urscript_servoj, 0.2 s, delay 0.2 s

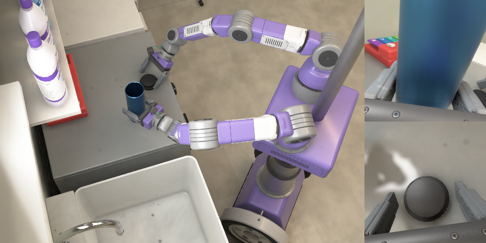R joints -12 84 -22 48 59 41 82, 668 47 881, 29 60 -75, 90 -43 0, 94. L joints 36 62 16 102 142 59 -21, 636 240 968, 98 -19 -11, -19 -98 0, 76. Torso joints 308. Camera 58 1038 2525, 21 -45 -87, -90 -44 2
servoj([-0.2106, 1.4679, -0.3760, 0.8404, 1.0357, 0.7159, 1.4302]) # right
rq_move(0) # right
servoj([0.6315, 1.0863, 0.2837, 1.7757, 2.4746, 1.0219, -0.3681]) # left
rq_move(49) # left
set_torso([0.308])

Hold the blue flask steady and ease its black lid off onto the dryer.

servoj([-0.2629, 1.2440, -0.4096, 1.0856, 1.0576, 0.7420, 1.3755]) # right
servoj([0.8046, 0.9745, 0.2217, 1.9557, 2.3269, 1.1332, -0.3162]) # left
rq_move(76) # left
set_torso([0.307])
